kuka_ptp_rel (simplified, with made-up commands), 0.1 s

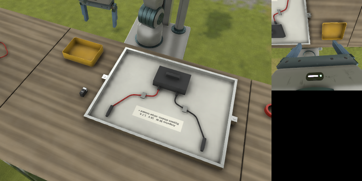R joints 16 -5 -5 100 0 85 -21, 391 -129 229, 0 0 -100, 0 -100 0, 110. Torso joints 370. Camera 1059 218 782, -56 -16 -81, -30 95 2

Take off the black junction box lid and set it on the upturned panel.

GRIP(70.0)
